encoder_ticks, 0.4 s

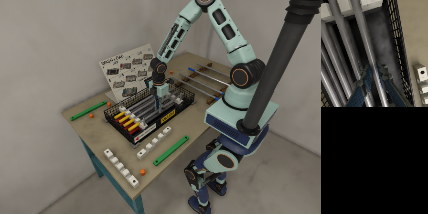R joints 10 44 42 122 -54 35 -19, 393 176 60, 0 0 -100, -100 -1 0, 16. Torso joints 398. Base. Camera -180 715 752, 55 -52 -65, -70 -71 -1
2161,2548,2530,3436,1432,2448,1834,16,398,0,0,2048

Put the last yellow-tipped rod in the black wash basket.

2160,2549,2528,3436,1430,2447,1835,27,398,0,0,2048
